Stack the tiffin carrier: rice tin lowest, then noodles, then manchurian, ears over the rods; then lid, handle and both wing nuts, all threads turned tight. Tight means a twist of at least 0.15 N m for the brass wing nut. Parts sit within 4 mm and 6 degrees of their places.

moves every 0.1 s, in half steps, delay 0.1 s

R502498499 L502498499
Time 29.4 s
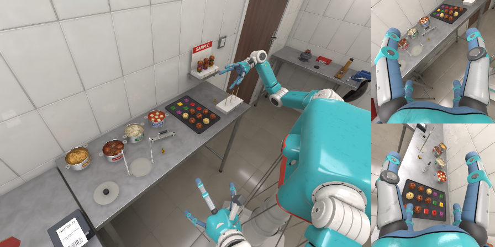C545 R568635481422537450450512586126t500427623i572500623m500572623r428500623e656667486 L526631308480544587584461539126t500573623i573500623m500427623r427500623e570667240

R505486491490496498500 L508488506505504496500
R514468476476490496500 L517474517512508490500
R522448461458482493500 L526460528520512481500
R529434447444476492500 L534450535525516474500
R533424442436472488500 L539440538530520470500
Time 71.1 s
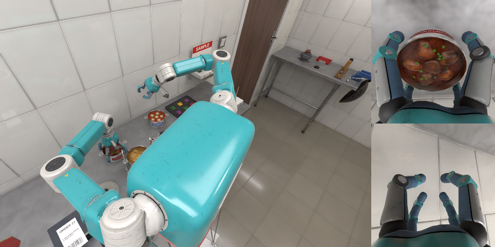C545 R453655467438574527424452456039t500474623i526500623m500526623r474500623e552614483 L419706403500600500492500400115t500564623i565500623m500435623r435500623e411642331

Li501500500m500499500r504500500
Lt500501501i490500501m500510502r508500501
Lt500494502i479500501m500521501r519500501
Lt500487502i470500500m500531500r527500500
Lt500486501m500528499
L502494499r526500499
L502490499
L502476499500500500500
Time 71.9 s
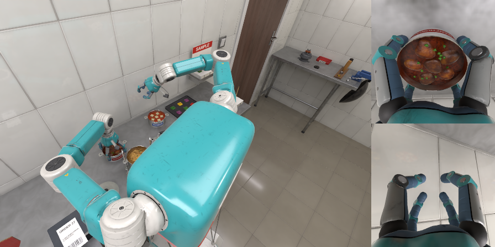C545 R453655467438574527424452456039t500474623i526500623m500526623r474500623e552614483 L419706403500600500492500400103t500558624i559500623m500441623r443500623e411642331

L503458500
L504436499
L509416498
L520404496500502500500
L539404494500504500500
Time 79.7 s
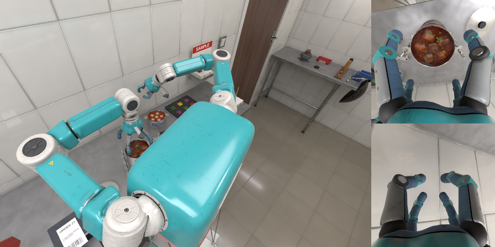C545 R453655467438574527424452456039t500474623i526500623m500526623r474500623e552613483 L456660384500600499483499401126t500570623i569500623m500430623r431500623e408616331

hold
L502500499
hold
hold
L497498497t500499500i499500500m500501500
L482506481t500490500i491500500m500510500r509500500
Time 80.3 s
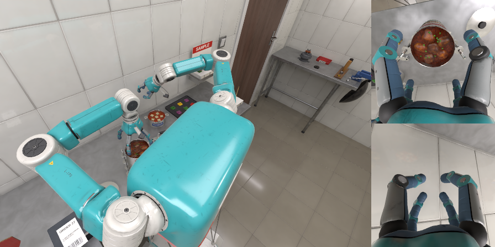C545 R453655467438574527424452456039t500474623i526500623m500526623r474500623e552613483 L456661384500600499483499401126t500569623i569500623m500430623r431500623e408617331

L464514462t500487500i488500500m500512500r512500500
L445522442502502499500i489500500m500512500r511500500
L430528428t500494500i489500500m500511500r510500500
L424534420t500496500i488500500m500512500r511500500
L425540422t500496500i489500500m500512500r511500500
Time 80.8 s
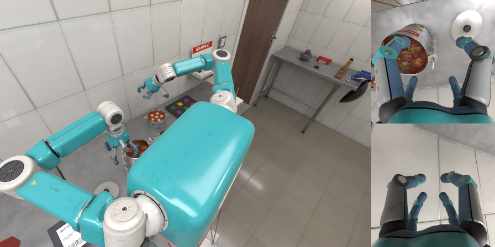C545 R453655467438574527424452456039t500474623i526500623m500526623r474500623e552613483 L442667370500600500482500402096t500556623i554500623m500446623r445500624e400621315

L432560429t500495500i489500500m500512500r511500500
L442578442t500493500i488500500m500512500r511500500
L455590454t500492500i488500500m500512500r511500500
L465592464501500502500t500491500i488500500m500512500r512500500
L476576473t500491500i488500500m500512500r513500500
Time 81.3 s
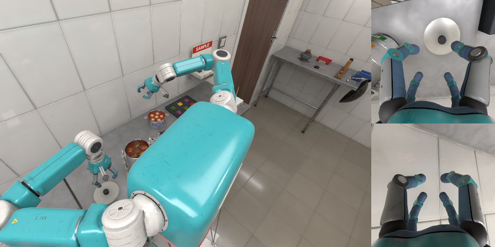C545 R453655467438574527424452456039t500474623i526500623m500526623r474500623e552613483 L426687353501600500482500402070t500546623i538500623m500463623r461500624e395632289

L484554480t500488500i494500500m500506500r511500500
L491528489t500488500i494500500m500505500r506500500
L497508497t500488500r504500500
Lt500497499i492500498m500508498r508500498
Lt500497500i498500500m500501500r501500500
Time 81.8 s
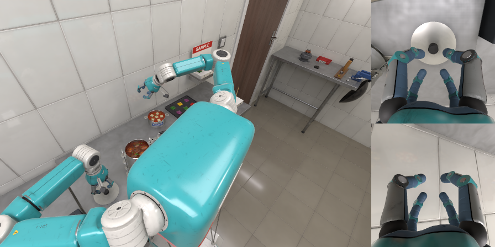C545 R453655467438574527424452456039t500474623i526500623m500526623r474500623e552613483 L423698350500600500482500402043t500530623i528500623m500473623r473500624e396638282

Lt500497500
hold
Lr499500500
L503494500i501500500
hold
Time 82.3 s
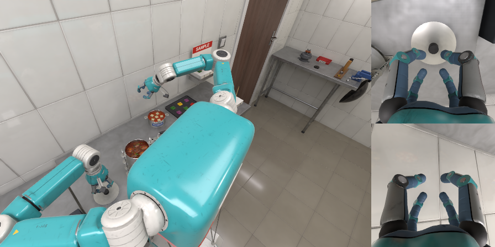C545 R453655467438574527424452456039t500474623i526500623m500526623r474500623e552613483 L423698350500600500482500402039t500527623i526500623m500474623r474500623e396638282

hold
hold
L502516496t500499500i499500500m500501500r501500500
L502534493
L502544490498500501500
L502546490
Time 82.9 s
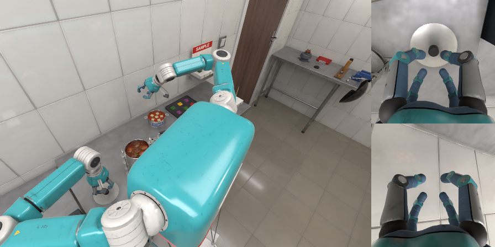C545 R453655467438574527424452456039t500474623i526500623m500526623r474500623e552613483 L423701349500600500482500402038t500526623i526500623m500474623r474500623e397640282

L502538496
L500526497e503508500
L502512499
hold
L502498499
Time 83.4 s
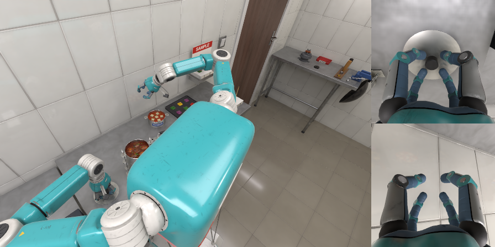C545 R453655467438574527424452456039t500474623i526500623m500526623r474500623e552613483 L423710348500600500482500402037t500526623i525500623m500475623r475500623e398644282

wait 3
Lt500495500i495500500m500505500r505500500
hold
Lt500495500i495500500m500505500r505500500
Lt500495500i494500500m500506500r506500500
Lt500495500i495500500m500505500r506500500
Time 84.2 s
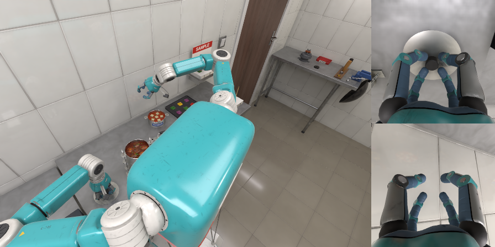C545 R453655467438574527424452456039t500474623i526500623m500526623r474500623e552613483 L423710348500600500482500402029t500521623i521500623m500479623r479500623e398644281

Lt500495500i494500500m500506500r506500500
Lt500495500i494500500m500506500r506500500
Lt500498499i496500498m500504498r504500498
Lt500494497i491500495m500509495r509500495
Lt500491495i486500492m500514492r514500492
L500490500t500490495
